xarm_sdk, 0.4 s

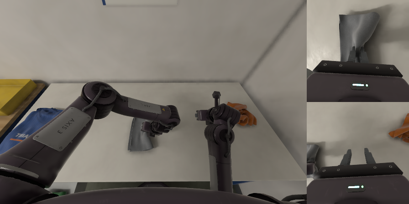R 476 -259 990, 54 1 -84, 1 -100 0, 40. L 455 46 849, 28 43 -86, -4 -89 -45, 12. Base. Head 0 50. Camera 132 -1 1514, 64 0 -77, 0 -100 0
right.set_servo_cartesian([475.9, -259.0, 989.8, -179.8, -32.9, 0.4])
right.set_gripper_position(311)
left.set_servo_cartesian([455.3, 46.2, 849.2, -152.1, -13.3, -9.7])
left.set_gripper_position(93)
base.move(0.0, 0.0, 0.0)
head.move(-0.1, 50.0)

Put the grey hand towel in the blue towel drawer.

right.set_servo_cartesian([475.8, -259.4, 989.8, -179.8, -32.9, 0.4])
left.set_servo_cartesian([454.8, 62.1, 894.5, -156.4, -13.9, -13.4])
left.set_gripper_position(51)
base.move(0.0, -0.1, 0.0)
